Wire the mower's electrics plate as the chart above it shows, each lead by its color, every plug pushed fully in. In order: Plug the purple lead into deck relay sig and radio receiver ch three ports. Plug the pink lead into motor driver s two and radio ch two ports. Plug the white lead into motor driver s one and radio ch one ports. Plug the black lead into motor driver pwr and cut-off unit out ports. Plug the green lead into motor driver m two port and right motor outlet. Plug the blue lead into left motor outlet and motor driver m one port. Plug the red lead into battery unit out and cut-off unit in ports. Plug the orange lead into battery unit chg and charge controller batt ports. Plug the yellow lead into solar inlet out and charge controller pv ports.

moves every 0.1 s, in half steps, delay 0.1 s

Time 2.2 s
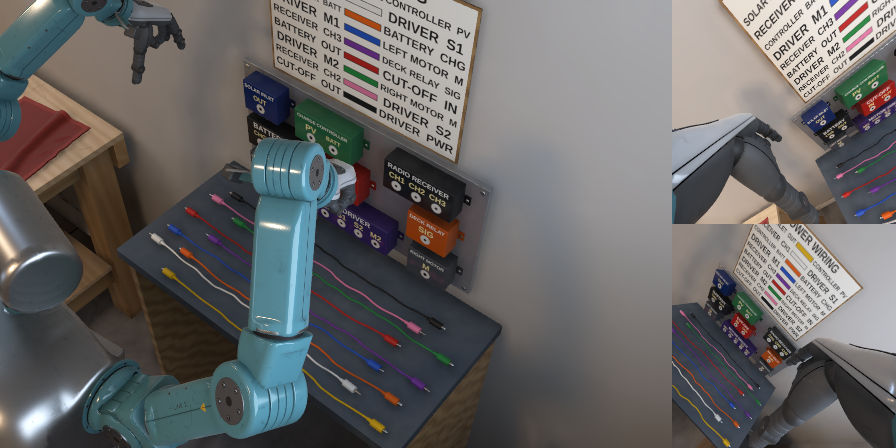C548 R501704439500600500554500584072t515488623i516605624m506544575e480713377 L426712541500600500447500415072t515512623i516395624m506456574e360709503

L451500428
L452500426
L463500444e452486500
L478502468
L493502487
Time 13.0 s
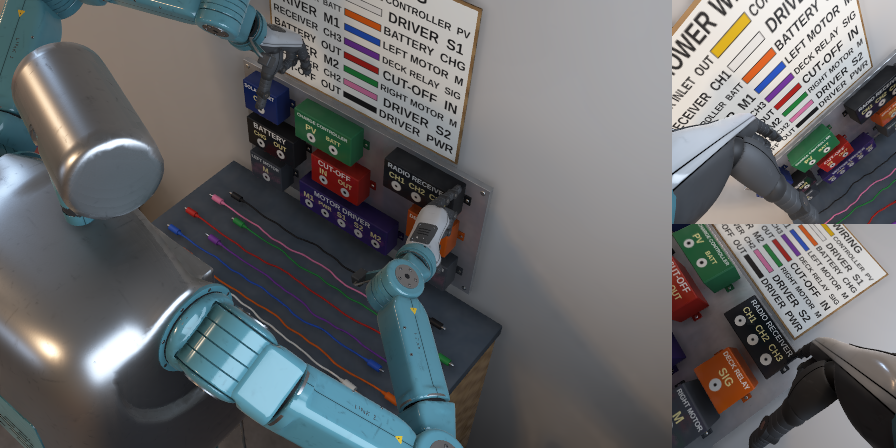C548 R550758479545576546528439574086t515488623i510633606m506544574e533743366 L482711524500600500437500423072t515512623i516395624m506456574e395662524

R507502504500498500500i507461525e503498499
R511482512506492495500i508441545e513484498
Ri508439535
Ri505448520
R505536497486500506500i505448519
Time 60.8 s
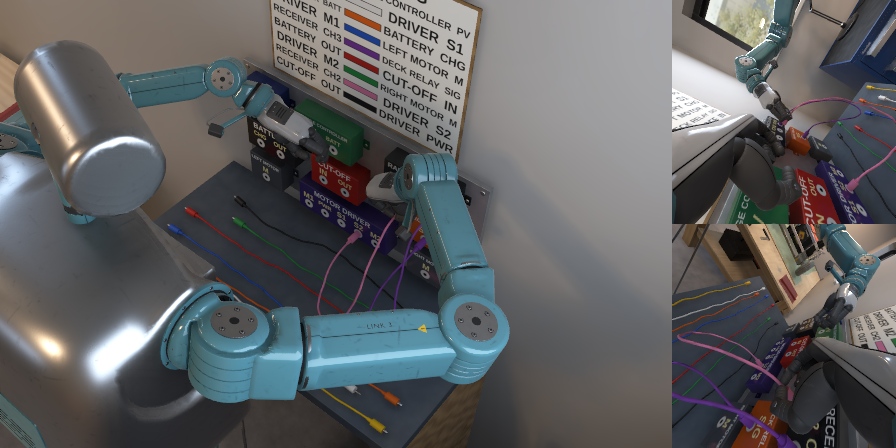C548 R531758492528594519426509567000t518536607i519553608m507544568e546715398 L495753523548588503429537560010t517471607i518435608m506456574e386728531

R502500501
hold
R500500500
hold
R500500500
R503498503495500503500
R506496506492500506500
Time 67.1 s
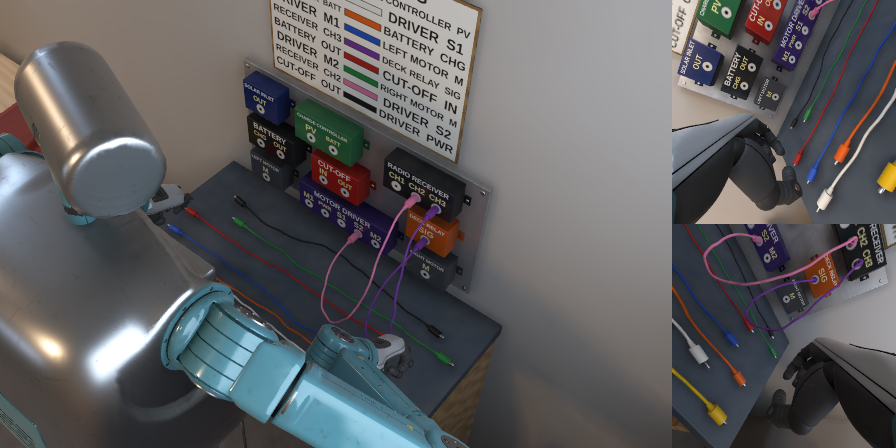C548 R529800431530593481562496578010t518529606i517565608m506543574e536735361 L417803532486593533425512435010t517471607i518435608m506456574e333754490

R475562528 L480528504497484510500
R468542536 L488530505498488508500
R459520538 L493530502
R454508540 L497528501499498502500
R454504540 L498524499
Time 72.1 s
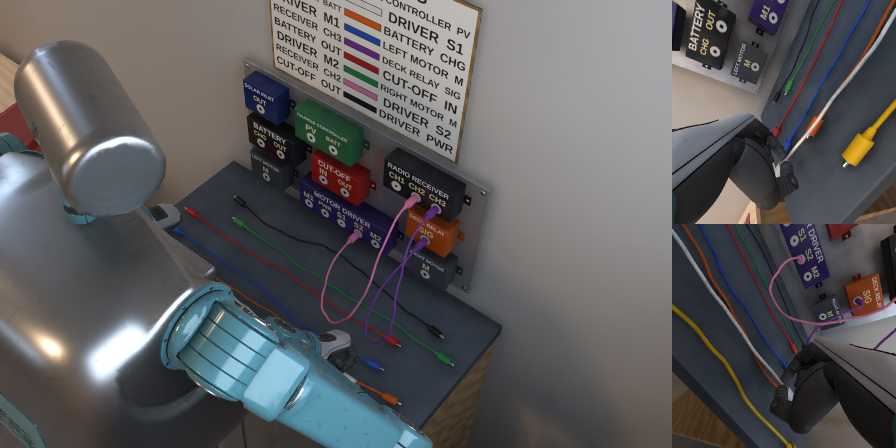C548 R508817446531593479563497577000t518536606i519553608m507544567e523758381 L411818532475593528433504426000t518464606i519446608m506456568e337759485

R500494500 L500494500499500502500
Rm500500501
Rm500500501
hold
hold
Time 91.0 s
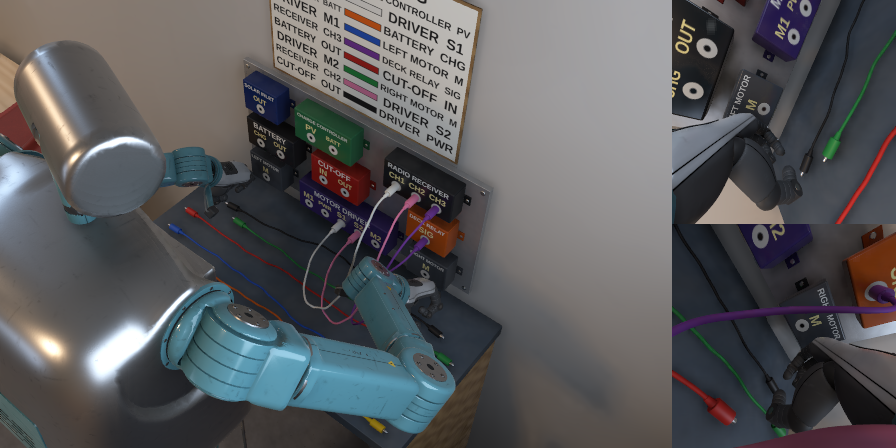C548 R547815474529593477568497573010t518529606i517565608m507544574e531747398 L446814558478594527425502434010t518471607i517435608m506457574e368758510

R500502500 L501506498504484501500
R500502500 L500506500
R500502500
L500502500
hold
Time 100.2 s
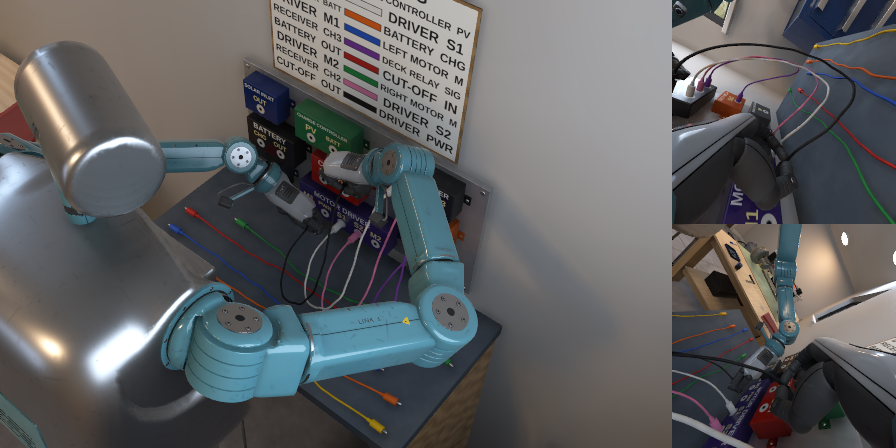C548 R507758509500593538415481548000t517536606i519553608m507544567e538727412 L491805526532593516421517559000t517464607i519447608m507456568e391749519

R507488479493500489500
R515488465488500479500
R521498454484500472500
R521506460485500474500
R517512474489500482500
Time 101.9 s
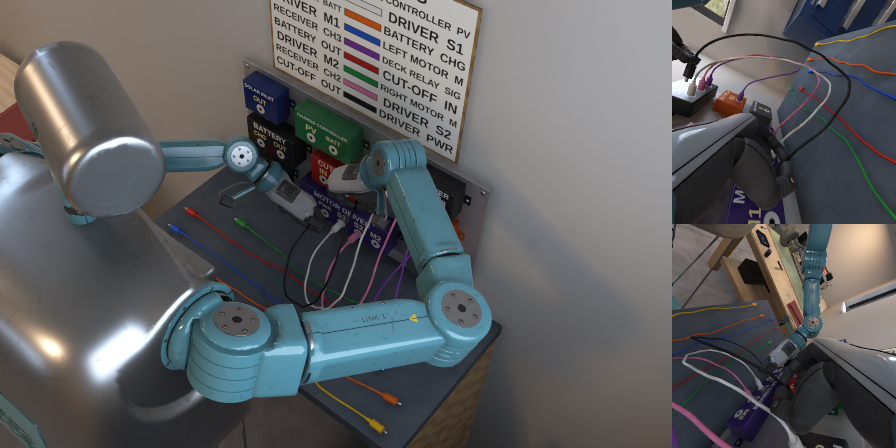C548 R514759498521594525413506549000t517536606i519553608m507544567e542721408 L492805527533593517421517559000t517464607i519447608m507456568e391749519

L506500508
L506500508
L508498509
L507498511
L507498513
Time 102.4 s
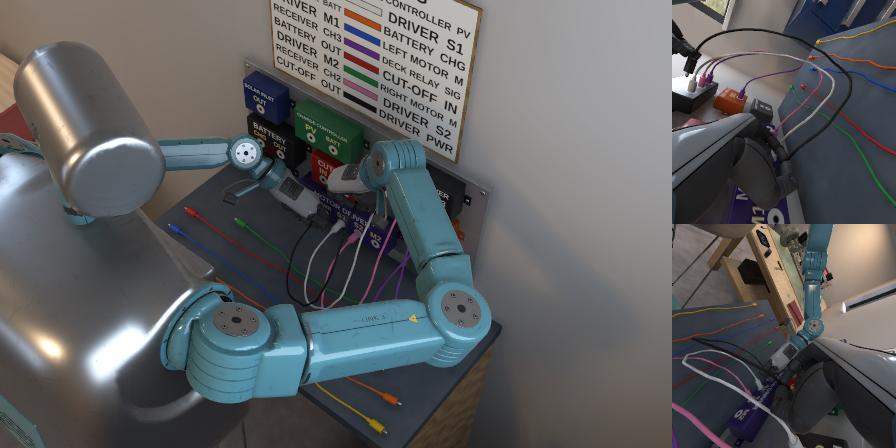C548 R513758498521594525413506549000t517536606i519553608m507544567e542721408 L494805528533593516421517559000t518464607i519447608m507456568e394749518

hold
hold
Lt500496498i501504498m500500499
Lm500500498
L503496509501498498500
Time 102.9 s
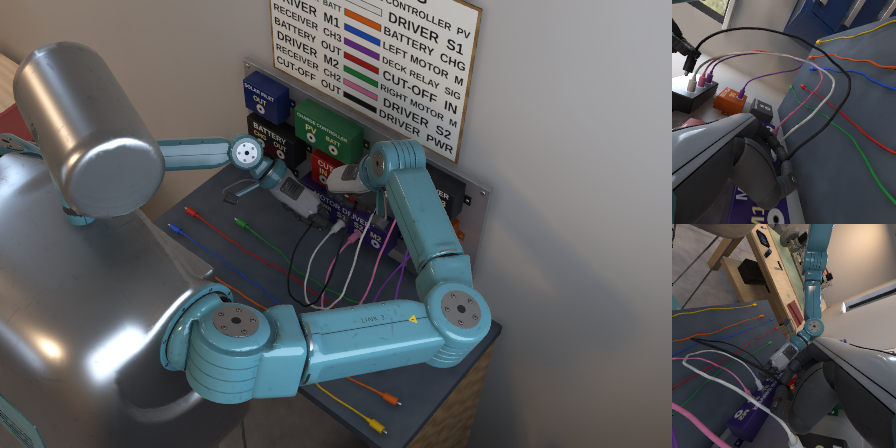C548 R513758498521594525413506549000t517536606i519553608m507544567e542721408 L494805529532593516421517559000t519464606i519447608m507456567e394749518

L500496506m500500498
L496498501t499496498
L494502494
R500500500 L493504487
L494506486t500497499i500503499
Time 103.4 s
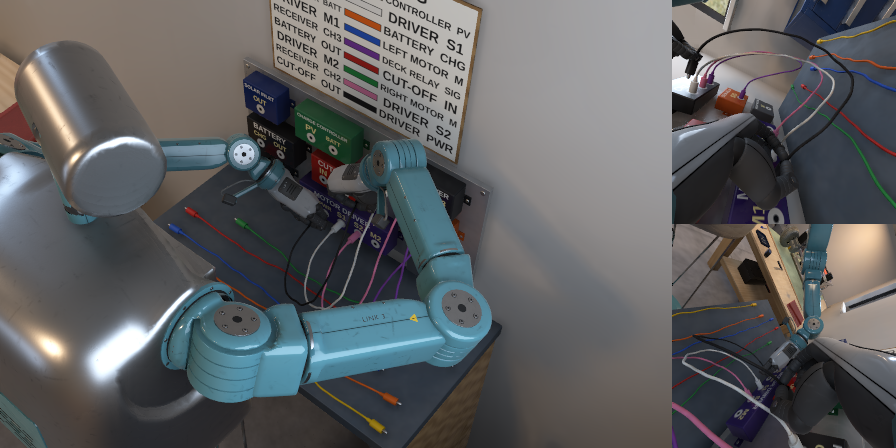C548 R514759498521594525413506549000t517536606i519553608m507544567e542721408 L493805528533593517421518558000t518464606i519447608m507456565e392749519

L497504489m500500501
Lm500500502
L501500498
Lm500500502
hold
hold
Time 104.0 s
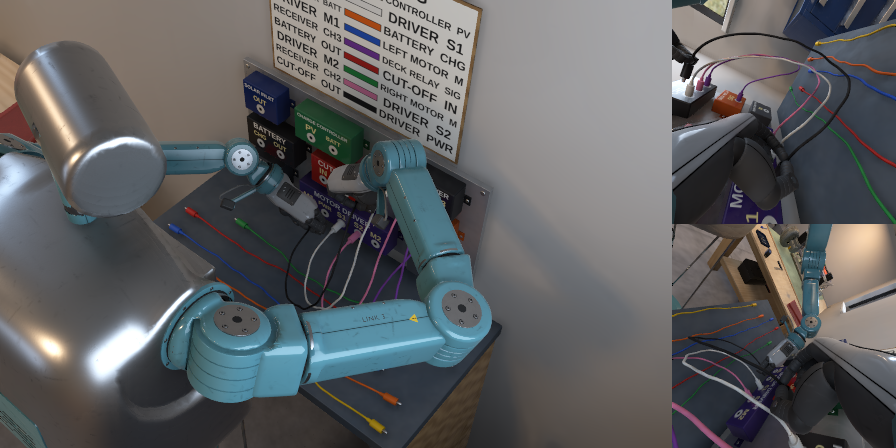C548 R514759498521594525413506549000t517536606i519553608m507544567e542721408 L492806526533593517421518558000t518464607i519447608m507456567e391750518

L501500504497506503500
L503498509494514506500
L505496510494512506500
L506496508494508505500
L508498509
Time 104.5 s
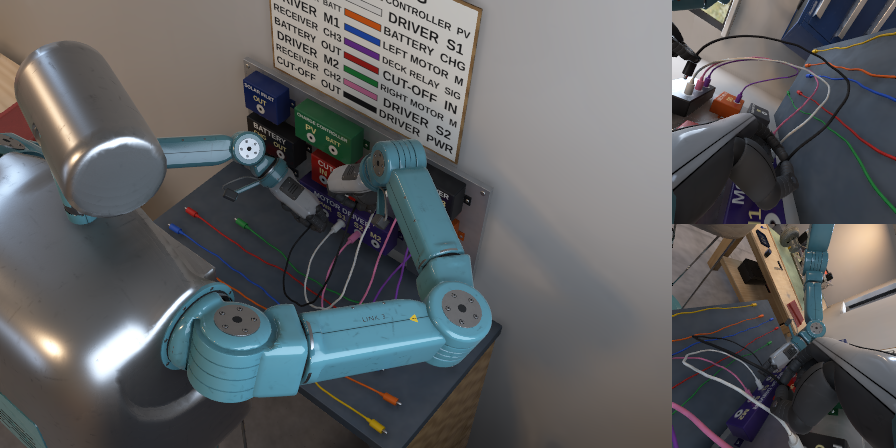C548 R514759498521594525413506549000t517536606i519553608m507544567e542721408 L493805527531595511424517563000t518464607i519447608m507456567e395748518

L507500511
L505500510
L505498510
hold
hold
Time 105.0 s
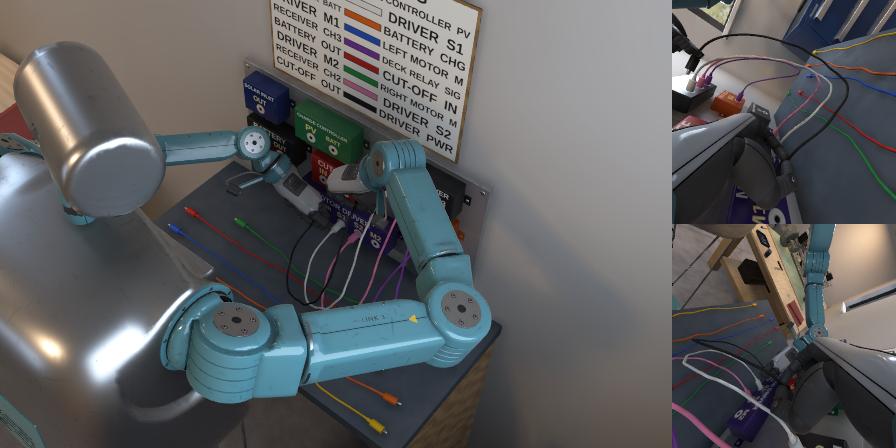C548 R513758498521594525413506549000t517536606i519553608m507544567e542721408 L494805529530595509425517564000t519464606i519447608m507456567e399748518

Li501504498
Lt499496498m500500499
Lm500500498
L502500507503500499500
L504502508505500497500
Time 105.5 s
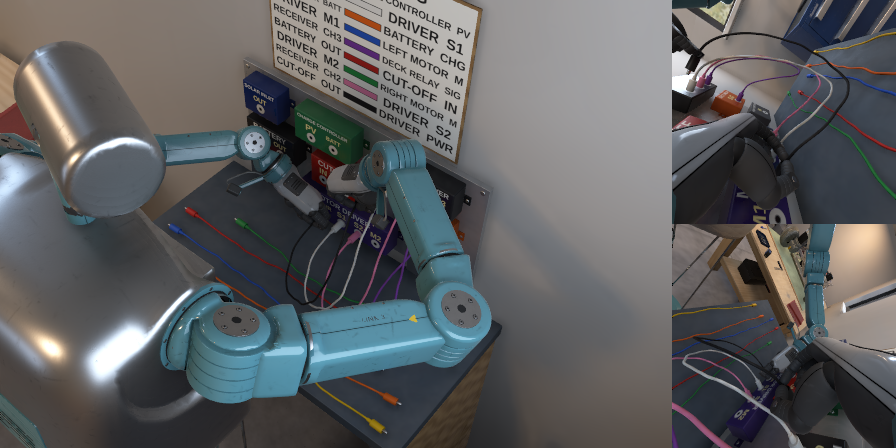C548 R513758498521594525413506549000t517536606i519553608m507544567e542721408 L494805529530595510425517564000t519464606i519447608m507456566e399747518

L505502510506500495500m500500499
L509500513506500495500
L509500518
L511498520
L509498519
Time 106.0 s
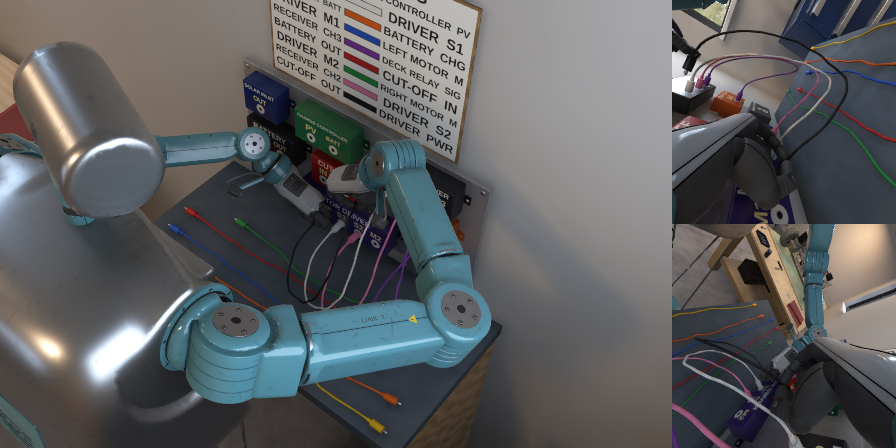C548 R513758498521594525413506549000t517536606i519553608m507544567e542721408 L495806530533594512426517565000t519464606i519447608m507456565e399748518

L510496522
L510498522503498497500
L509498519
L506498514
L504498508
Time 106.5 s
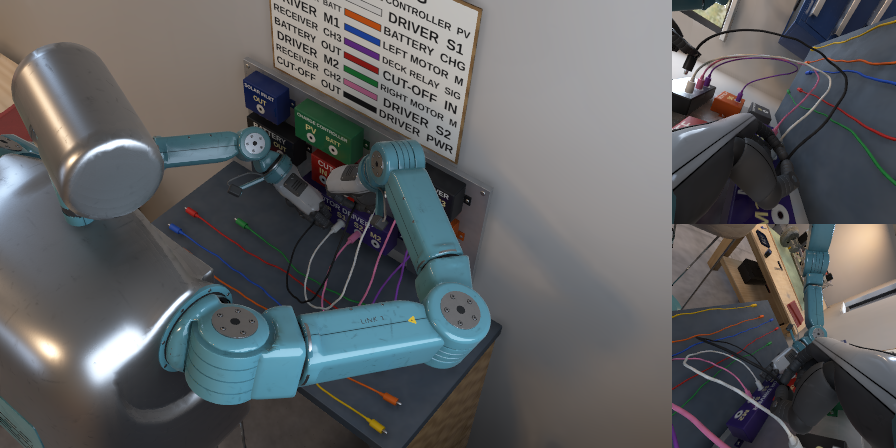C548 R513758497521594526413506549000t517536606i519553608m507544567e542721408 L495806530533593513427517566000t519464606i520447608m507456565e400748517

L505500506500498500500
L503500505
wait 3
Lt499500500i500499499m500500502
Lt499504500i499492499m499500506
Lt498507502i498489500m499499507
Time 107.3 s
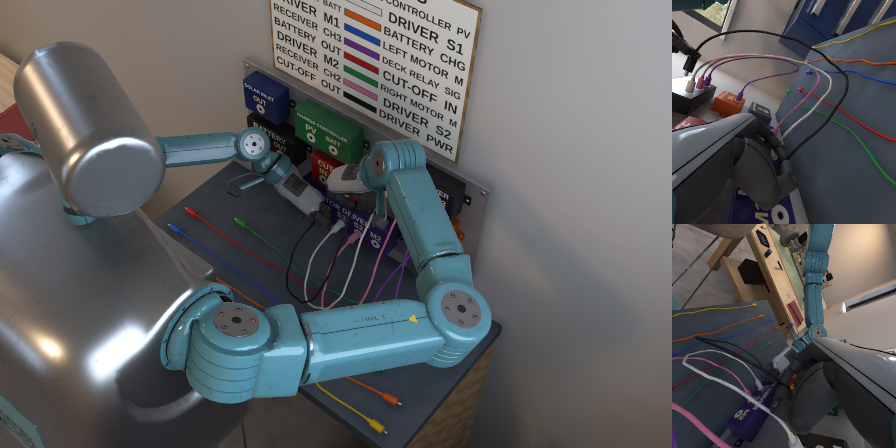C548 R513758498521594525413506549000t517536606i519553608m507544567e542721408 L495805530533593513426517565000t519464606i519447608m507456565e399748518

Lt498508502i498489500m500500506
Lt498507502m500500502
Lt499503500i500498500m500500502
Lt500500499m500500502
hold
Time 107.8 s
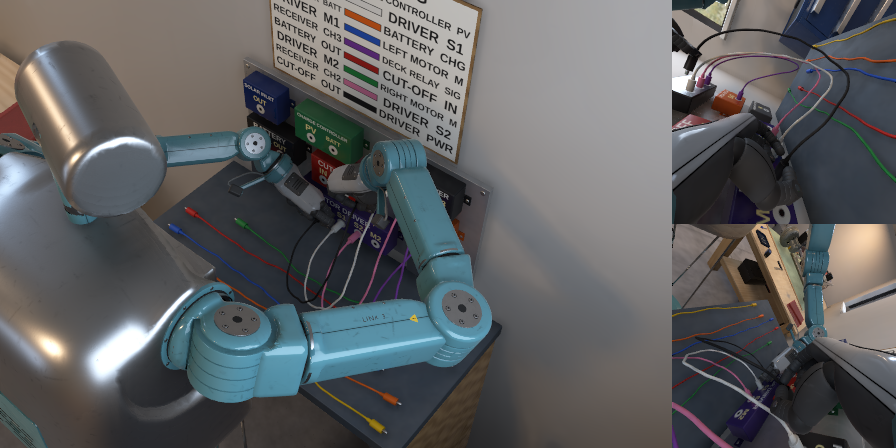C548 R514759498521594525413506549000t517536606i519553608m507544567e542721408 L495805531533593513426517565012t517472607i518435607m506456573e399748518

L501498498m500501501
L497492495
L492482491
R496502501 L485470487e471490518
R483506507499502504500e498498508 L479454487497502497500e462486522
R470514516500506508500 L473436492494504494500e456484522
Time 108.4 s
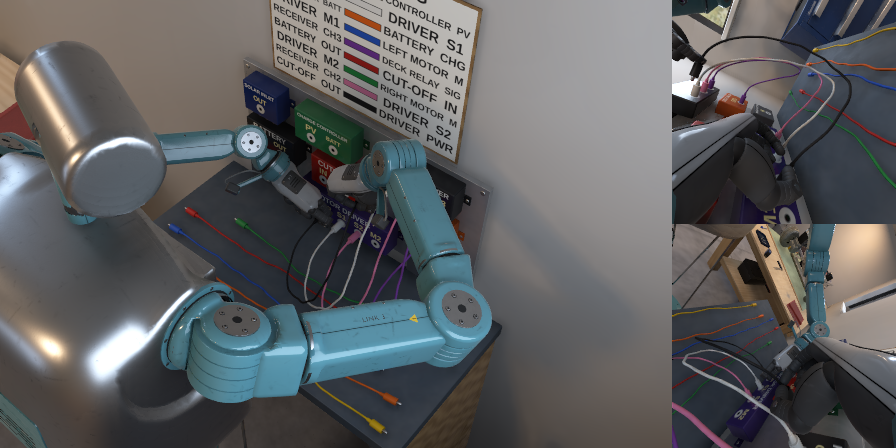C548 R513759498521594525413506549000t517536606i519553608m507544567e542721408 L494802529533593513426517565010t518471606i518435608m506457574e396747520

R455532530504512514500 L470424501489506488500e456484520
R446556540507518517500 L469414511486508485500
R445576548511520518500 L469410518482510484500
R454582553516520515500 L471410520482510484500
R472572550515518513500 L471410520483510482500
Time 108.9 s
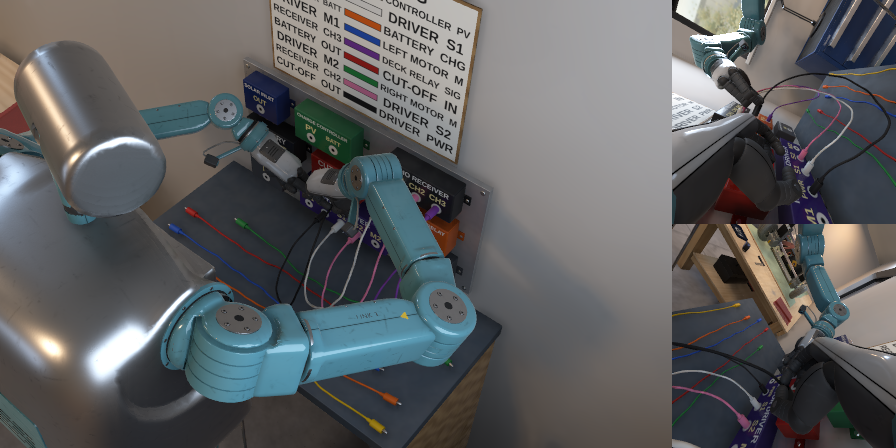C548 R501770506512595527420493559000t517536606i519553608m507544567e537729413 L487781530544590502432532567010t518471606i518435608m506457574e384743525

R490552545512514508500i501497498 L471412518484510485500
R508528536507508504500t501504498m500500499 L474422517485508487500
R515512526504502501500 L481438515489506488500
R512502514t501503499i500498499 L489464509492504493500
R506500508 L495484503
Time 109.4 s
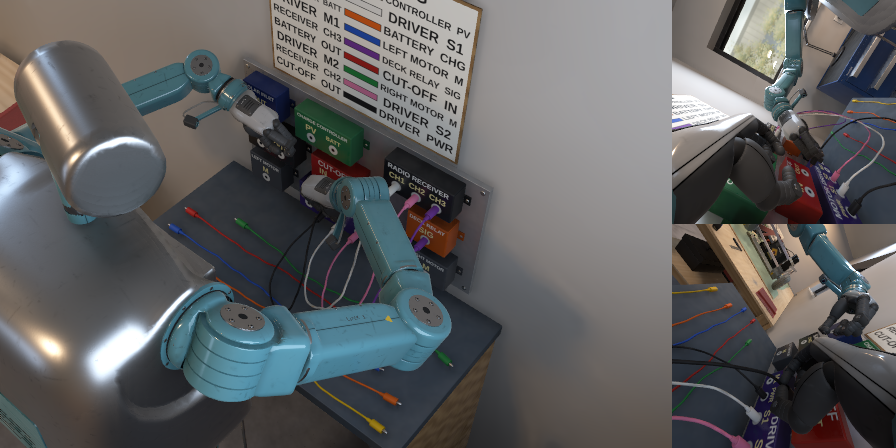C548 R499782518509594534427483566000t517536606i520553608m507544567e530737418 L480759534555582487443549566010t518471606i518435608m506457574e379739527

R503500503m500500501
L500498500501500498500
R502500501
hold
hold
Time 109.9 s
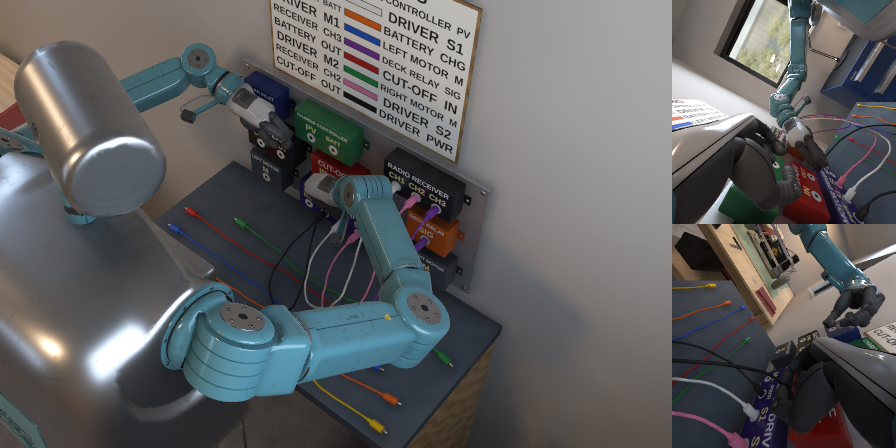C548 R500782519509593535427483566000t517536606i519553608m507544567e530737418 L479756534557581485445551566010t518471606i518435608m506457574e379739527

R501498503
R505496504497502501500
R509496505497502503500
R510496507497502503500
R508498507
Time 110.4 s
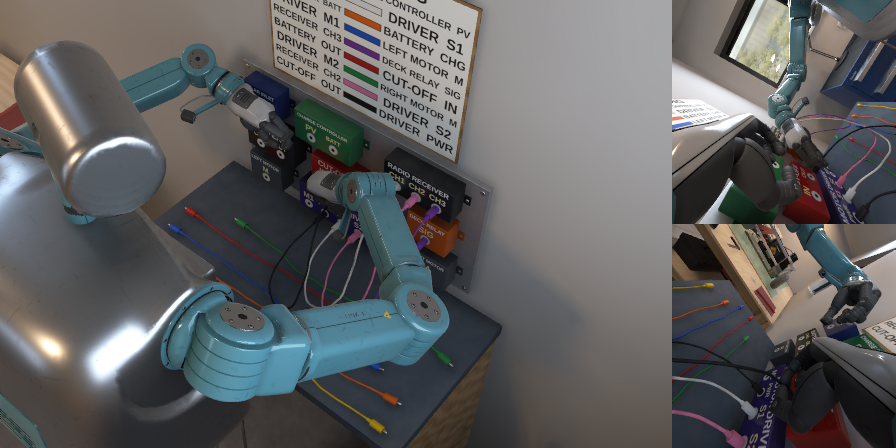C548 R501781519508594533428483567000t517536606i519553608m507544568e530736419 L479757534557581485445551566010t518471606i518435608m506457574e379739527

R508498507
R508498509
R508498509
R508500507
R508500507
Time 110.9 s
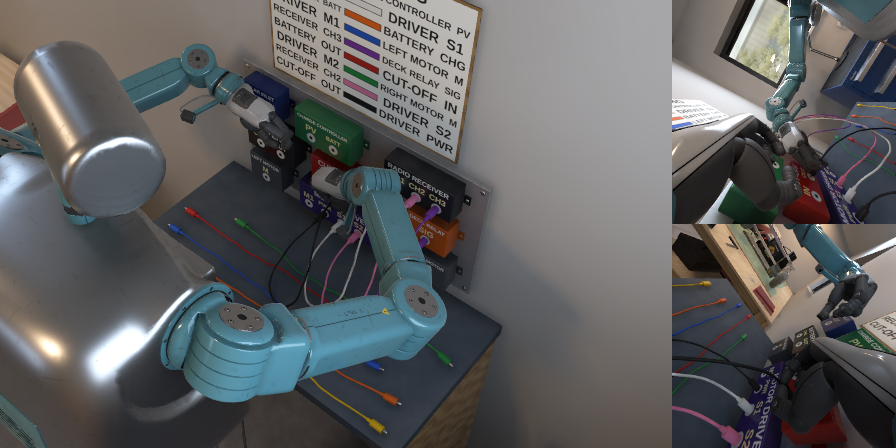C548 R503781521508594533428483567000t518536606i519554608m507544568e529736421 L479756534557581485445551566010t518471606i518435608m506457574e379739527

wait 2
Ri501496498
Rt500504498m500500499
Rm500500498
R505502504503502499500i500496498m500501498
R507502504506502495500m500501498
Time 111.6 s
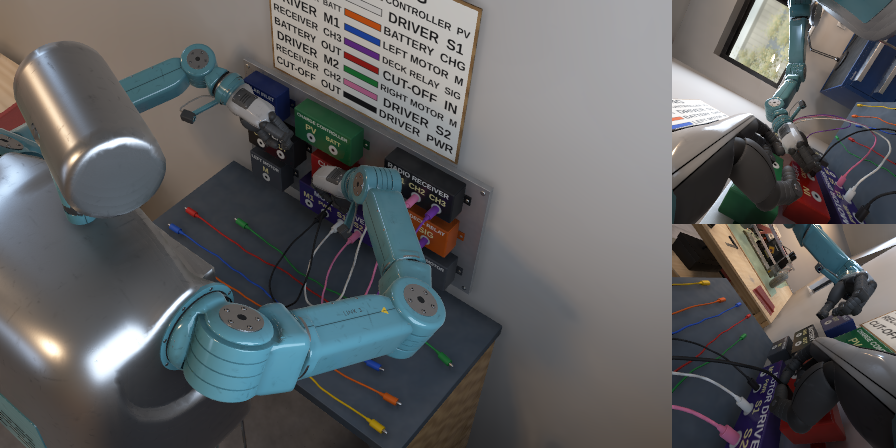C548 R503781522508594533428483567000t518537606i520553608m507544567e529736422 L479756534557581485445551566010t518471606i518435608m506457574e379739527

R511504505506502494500
R514504509506502494500
R517502512 L501502503
R519500512
R520498510
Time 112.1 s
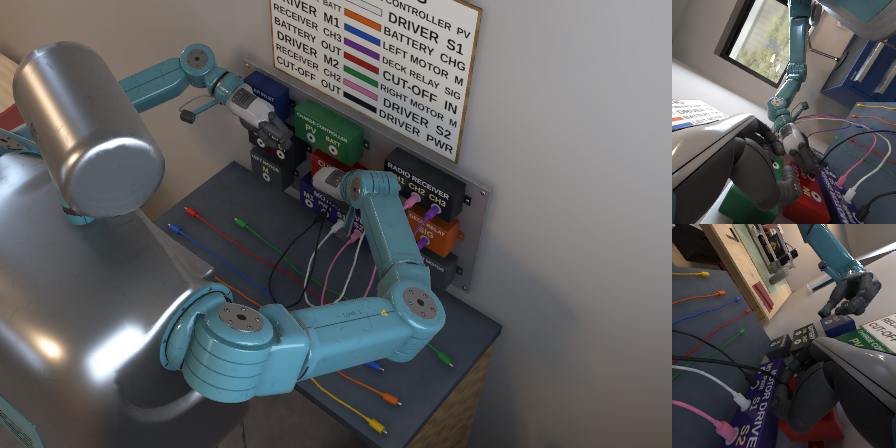C548 R504782523511592537428482567000t518537606i519553608m507545565e529737421 L479756534557581485445551566010t518471606i518435608m506457574e379739527

R524498512
R522498511503502499500
R520498510
R515498507
R509498505
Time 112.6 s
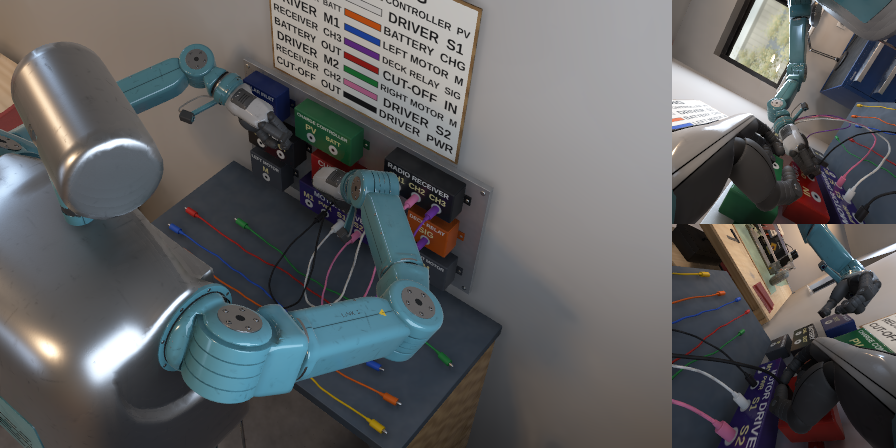C548 R504782523511592537427482566000t518536606i519553608m507545565e528737421 L479756534557581485445551566010t518471606i518435608m506457574e379739527

R507500504
hold
R507500504
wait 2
Rt499503499i500498499 L499508504499492504500e485496502
Rt499499500i499503499m500499504 L494520505500482506500e468498501
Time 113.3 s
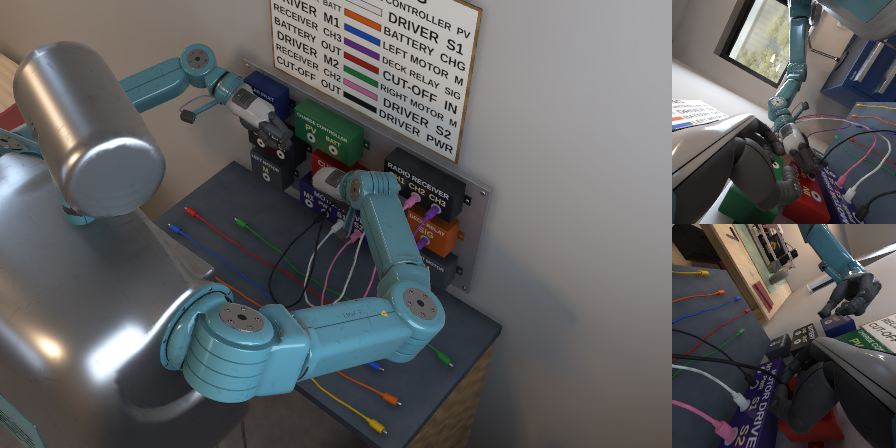C548 R504782523512592537428482567000t518536606i519553608m507545565e529737421 L479757534557581485445551566010t518471606i518435608m506457574e379739527

R505496504t500494502i499509500m499498508 L487536507501468511500
R504492501t500493501i499511500m499499508 L482548509502456515500
R499482496t499493501i498511501 L478552510503448518500
R491474487e516482490 L476552509503448518500
R494456477500508500500t499499499i499501500m500500501e523478480 L479546506502454515500
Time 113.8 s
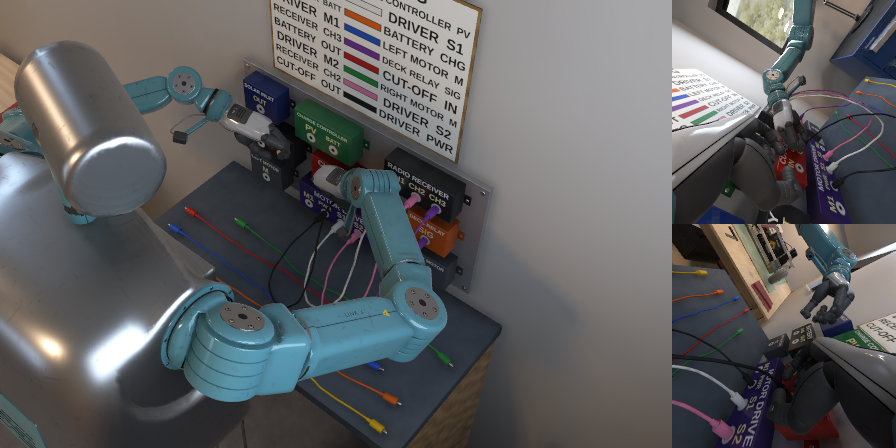C548 R504780523512592537428482567008t518530607i518563608m506543573e529736420 L475767537549587503421543544010t518471606i518435608m506457574e366738526

R505440470500518500500i500499500m500500501 L484538505500460513500
R522426463502530501500 L486536504501464511500
R540418458504542501500 L486536506501464511500
R553420451504550501500 L485536508503464511500
R560430443501552503500 L485536508502464513500
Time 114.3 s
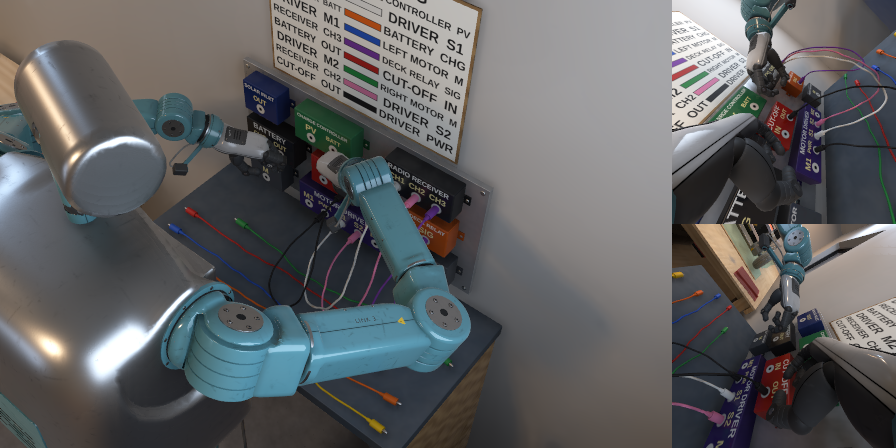C548 R508763514520591536444481580010t517529606i517565608m506543574e537730411 L470778538534592519406532512010t518471606i518435608m506457574e360739524

R564446434501554504500 L485534508502464513500
R567462426501554504500 L485534508503462511500
R567482418501552504500 L486536506503462511500
R566500416499550504500 L486536506503464511500
R564522415496548505500 L485536508502464513500
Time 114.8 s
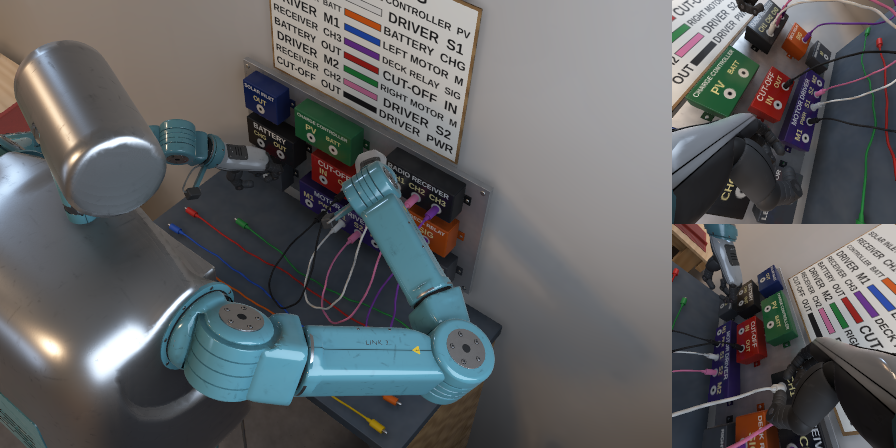C548 R526750496532592524489478597010t517529606i517565608m506543574e542728396 L465787541515595529404521480010t518471606i518435608m506457574e362749517

R561540416494546505500 L485536508500464513500
R558558420494544505500e497504436 L487536507500464513500
R553574424492542504500 L486538506502466513500
R548586433491538503500 L486536506503466511500
R542594444491536501500 L486536506503464511500
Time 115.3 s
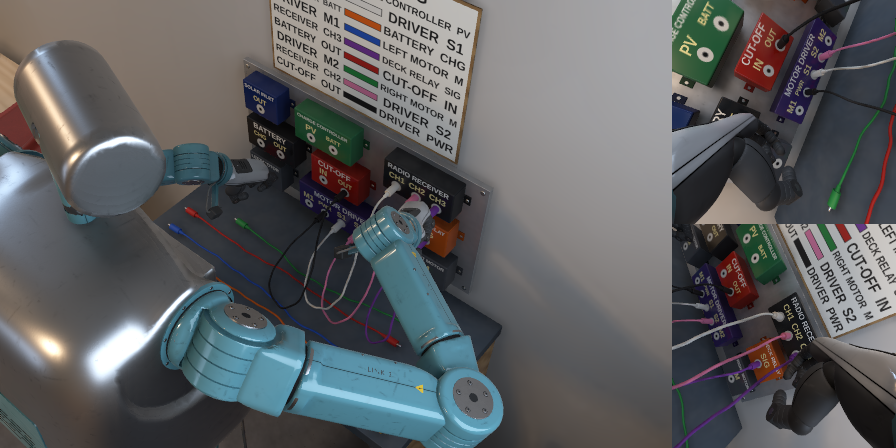C548 R543762473534594506530482594010t517529606i517565608m506543574e542729378 L460797543494595531414511449010t518471606i518435608m506457574e369757511

R537602455489534501500 L488538505503466511500
R532608466489532503500 L489538503501472511500
R527612479489530501500e481542521 L491538503501480509500
R523616488487528500500e479546535 L494538505500486506500
R516610497489524501500e475548540 L497536503501492503500
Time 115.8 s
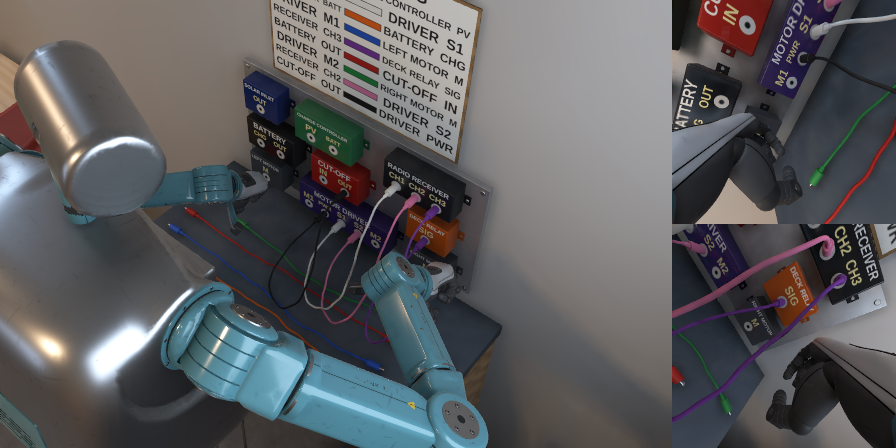C548 R553790461532594487558492581010t517529606i517565608m506543574e538738376 L456807544477593528431505428010t518471606i518435608m506457574e377763505

R510598501492518500500e474544538 L499530502
R505574504494510498500e478532529 L501522498500500500500
R501552503498504499500 L501514498
R500532500 L500510500
R500518500 L500506500
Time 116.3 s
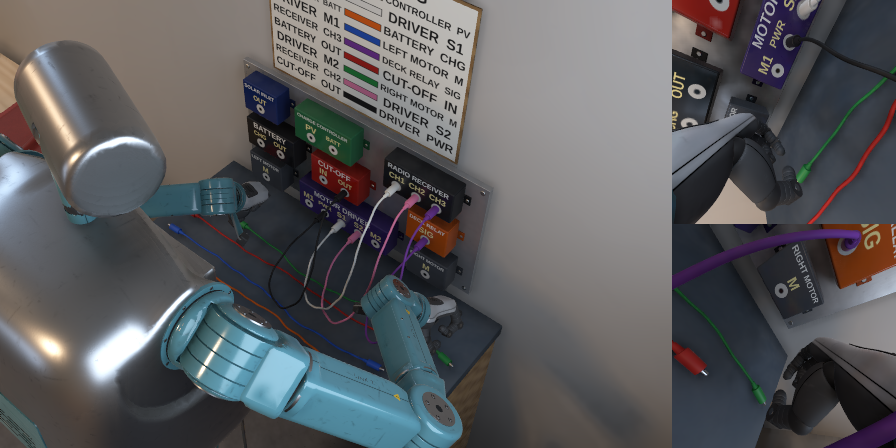C548 R555813461529593476569497572010t517529606i517565608m506543574e532748384 L456814544474593528433504425010t518471606i518435608m506457574e379765503

R500508500
R500504500 L500502500
hold
hold
hold
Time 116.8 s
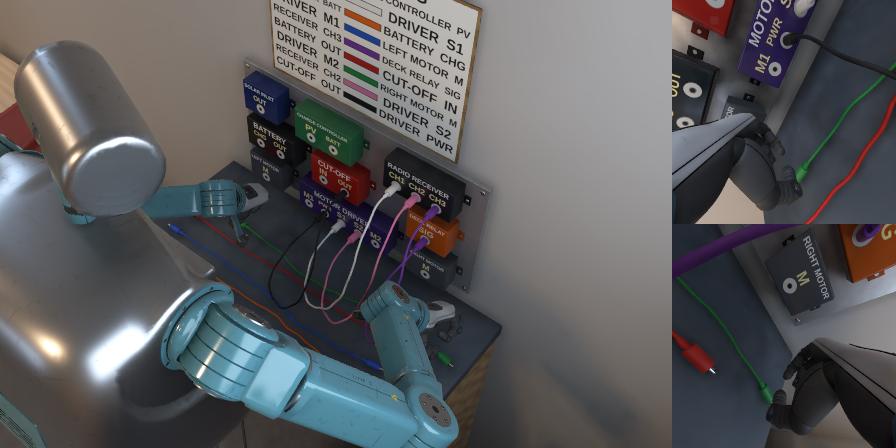C548 R555816461529593476569497572010t517529606i517565608m506543574e531749384 L456815544475593528433504426010t518471606i518435608m506457574e379765503

R499508502500504500500 L500508500500498500500
R496516505500510500500 L500518500
R496526507500514500500 L498528499500498500500
R496532507500514500500 L498532499499498502500
R496530505500510500500 L501530498
R497524501 L503524499
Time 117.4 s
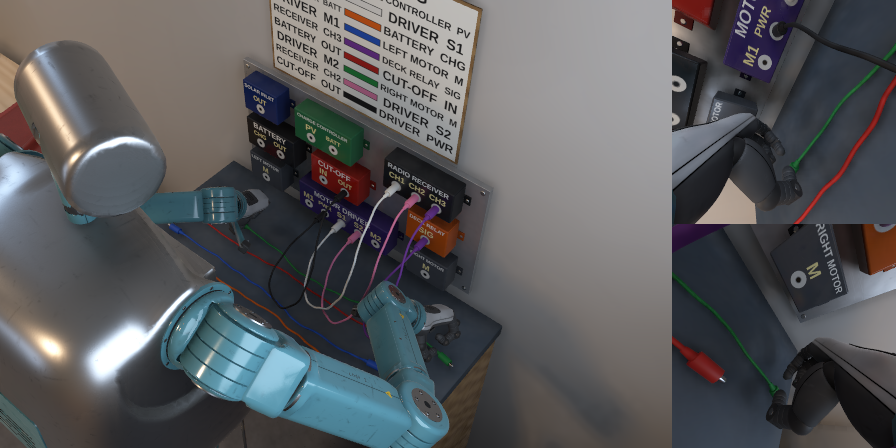C548 R554821462527593474575497566010t517529606i517565608m506543574e528753389 L455821544474593527435503424010t518471606i518435608m506457574e380766501

R500518500 L500518500
R500512500 L500512500
R500506500 L500508500
R500504500 L500504500
Lt500499500
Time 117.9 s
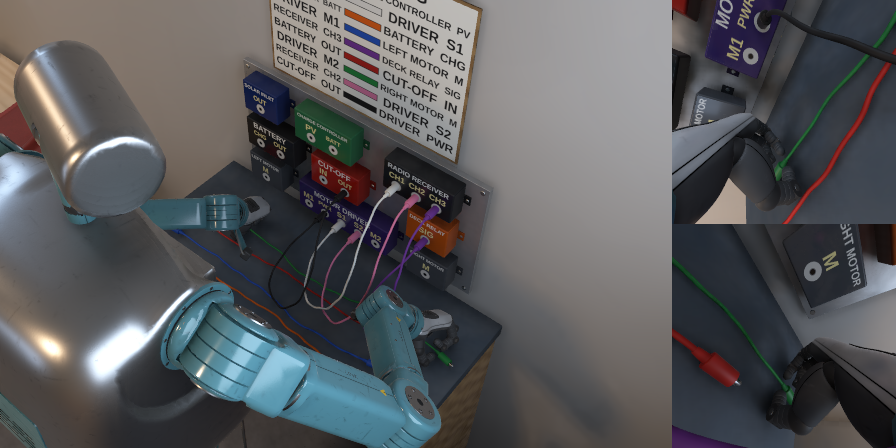C548 R554825462527593473576497564010t517529606i517565608m506543574e526754390 L456825544473593527435503424010t517471606i518435608m506457574e381766500

hold
hold
Rt501505500i501495500 Lt500495500i500505500
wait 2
Ri500495500 Lt501498500i501504500
Li501504500
Rt500501501i500496501 Lt501499500i501504500
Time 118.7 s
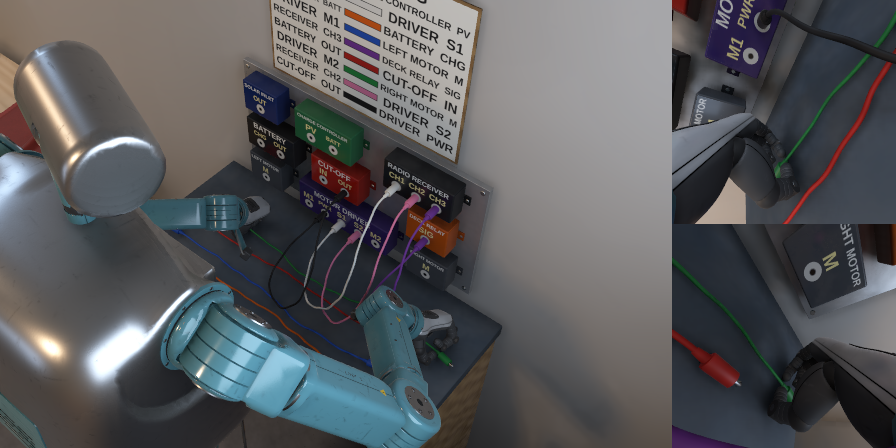C548 R554825462526593474576497564003t518534606i518560607m506543574e526754390 L456825544474593527435503424003t517466606i518440607m506457574e381766500

Rt500502501i501496501 Lt500498501i500504501
Rt500503501i501496501 Lt500497501i500504501
Rt500503500i501495500 Li500504501
Rt500503500i500495500 Lt500499500i500502500
Rt500500499i500499499 Lt500499499i500502499
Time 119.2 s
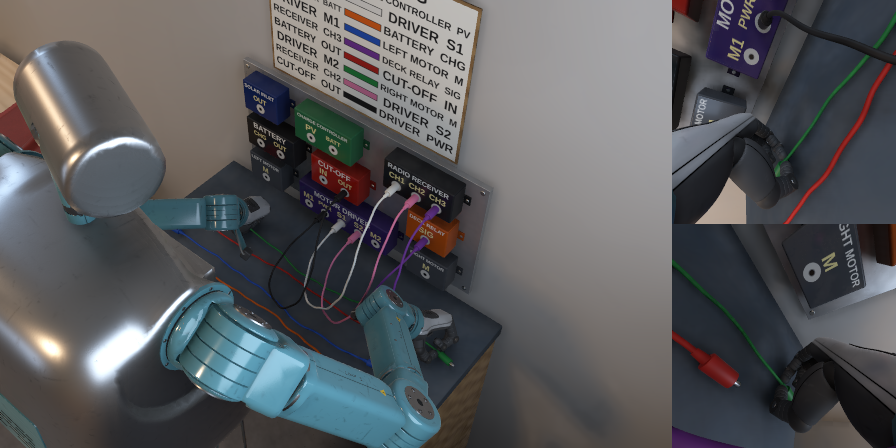C548 R554825462527593474576496564000t518536607i519555608m506543574e526754390 L456825544474593527435504424000t517464607i519445608m506457574e381766500

Rt500503498i500497498m500500498 Lt501497498i501504498m500500497
R499502497i501496498m500500497 L498502499
R499496497 L498496499m500500497
R501484498m500500497 L500484500m500500497
R502468501t501502499i500498499m500500497 L500468500t500498499i500502499m500500497
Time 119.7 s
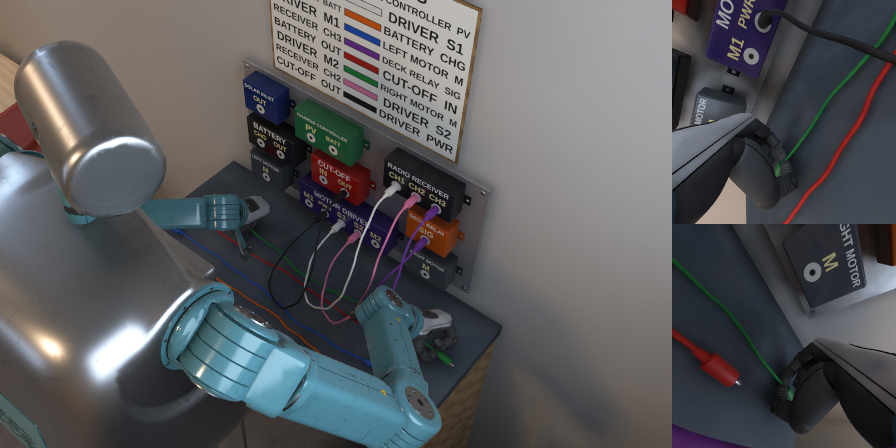C548 R554825462526593473576497564000t517536606i519553608m506543571e526754390 L455825544473593527435503424000t518464606i519446608m506457571e381766500

R501462503m500500497 L500462500m500500497
R500466500 L500466500e494492513
R500476500 L500478500
L500490500
R500498500
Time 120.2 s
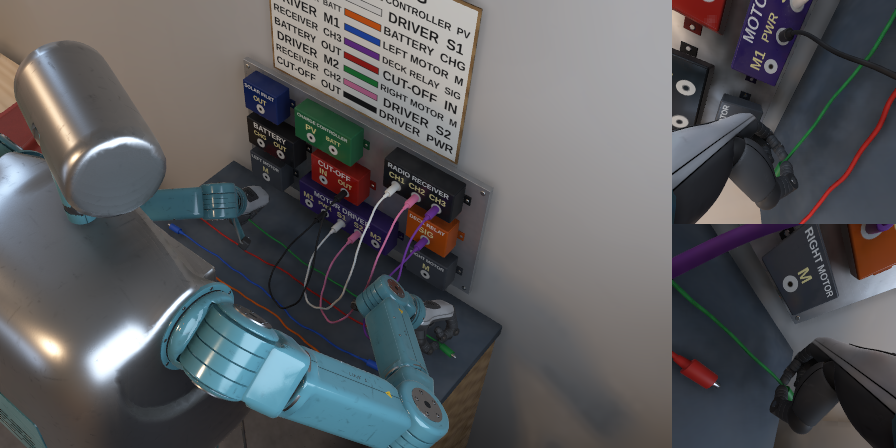C548 R554817462526593473576497564000t518536606i519553608m506543568e529752388 L456817544473593527435503424000t518464606i519446608m506457568e380765502

hold
hold
hold
L500500500
hold
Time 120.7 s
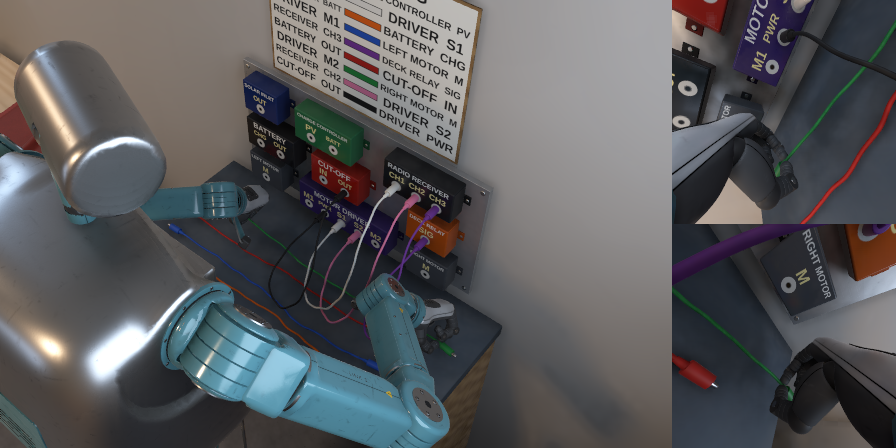C548 R554816462526593473576497564000t518536606i519553608m506543568e529752388 L455816544473593527435503424000t518464606i519446608m506457568e380765502

hold
hold
hold
hold
hold
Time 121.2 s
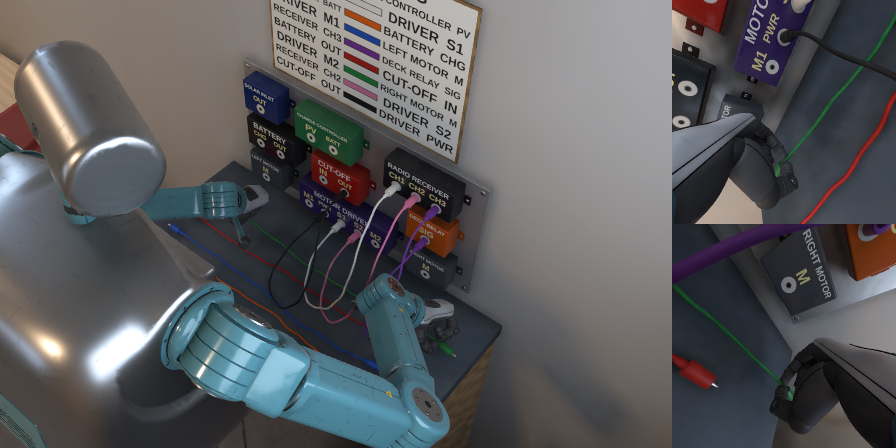C548 R554816462526593473576497564000t518536606i519553608m506543568e529752388 L455816544473593527435503424000t518464606i519446608m506457568e380765502

R487496488502492501500e508490480 L488496484498508499500
R473492473504480499500e515482452 L472490462498518499500
R453484450508466500500 L450482432500532500500
R433480431511454504500 L436474409500544500500
R424476422513446504500 L429472396497550501500
